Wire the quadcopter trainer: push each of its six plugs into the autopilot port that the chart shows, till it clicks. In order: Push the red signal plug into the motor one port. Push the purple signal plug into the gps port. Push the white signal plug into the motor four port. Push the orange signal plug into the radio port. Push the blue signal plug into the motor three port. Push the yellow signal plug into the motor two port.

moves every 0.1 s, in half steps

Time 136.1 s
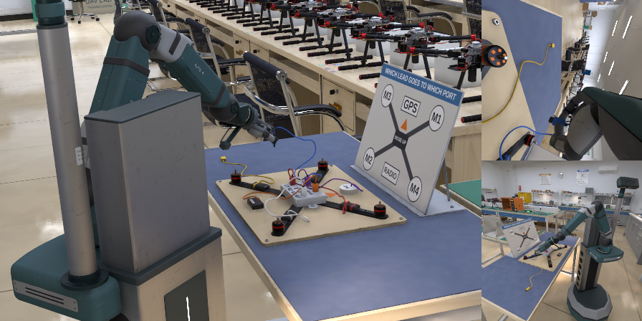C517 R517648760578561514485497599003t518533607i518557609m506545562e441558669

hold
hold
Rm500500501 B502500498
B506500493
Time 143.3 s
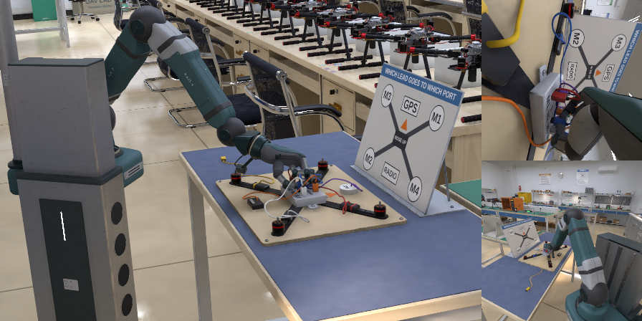C517 R529664708529558424595489528002t517534606i518558609m506545563e436566764

R497518500
R497518500
R497518500
R497520500
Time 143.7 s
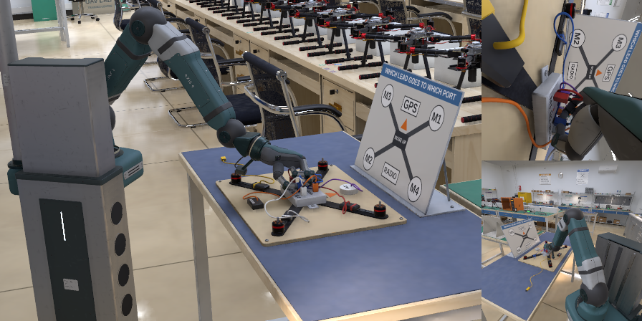C517 R529666708529558424595489528002t516534606i518558609m506545563e437567764

R497516500
hold
hold
R499508498
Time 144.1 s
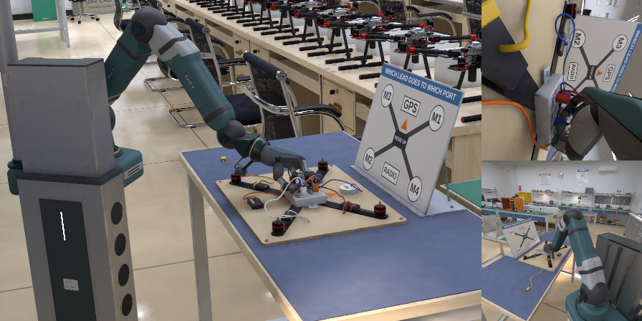C517 R529666708529558424595489528002t516534606i518558609m506545563e437567764

R499504498500500500500
R500500497
R500496497
hold
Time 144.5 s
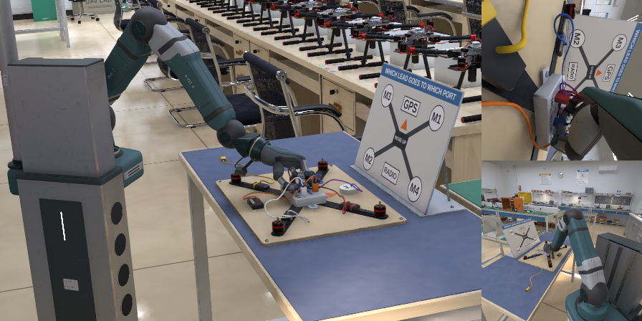C517 R529666708529559424595488528002t516534606i518557610m506545563e437567764

hold
hold
R500500500500500500500
hold
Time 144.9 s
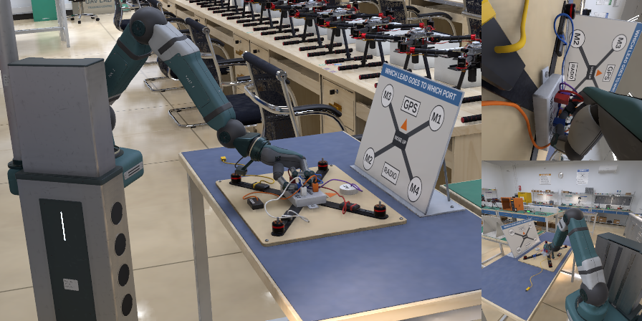C517 R529666708529559424595488528002t517534607i519557610m506545563e437567764

hold
hold
Ri504482487
Rt502512494i502489492m500499504
Rt501503498i500500497m500499508
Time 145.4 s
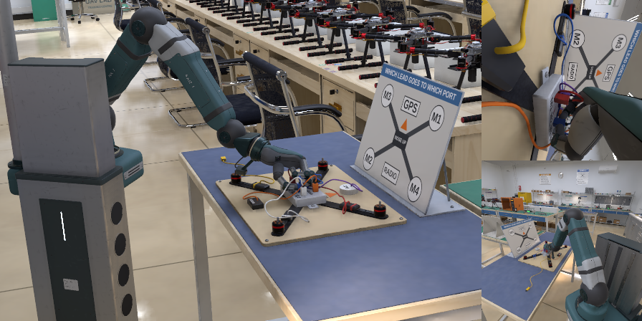C517 R529666708529559425595488528002t516534607i518557609m506545563e437567764

Rt501498499i499505498m500501508
Rt501497500i499506499m500500506
Ri499505499m500501503
Rt501498500m500500502
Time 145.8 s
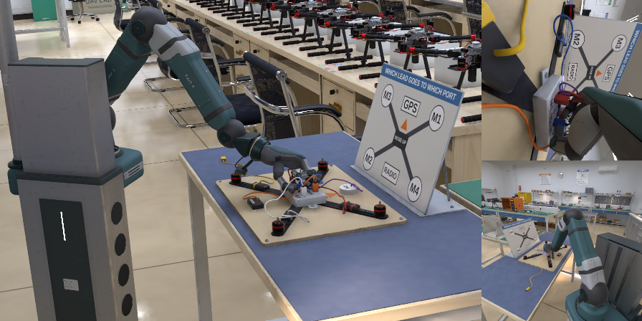C517 R529666708529559425595488528008t517531607i518563608m506544572e437567764

Rm500500502
R499494498t501500500i500501500
R500482497t500501500m500499501
R500468497t500497500i500504500m500499501
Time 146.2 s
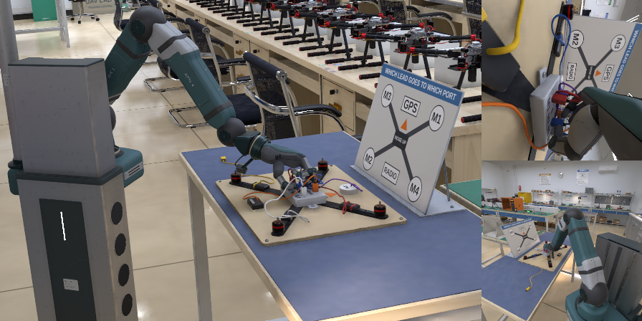C517 R529664708529559424595488528009t518530607i518564607m506544574e436566764

R499456498i499503500
R497446500i500502500
R498438501503500500500
R497442505514504504500i500499500
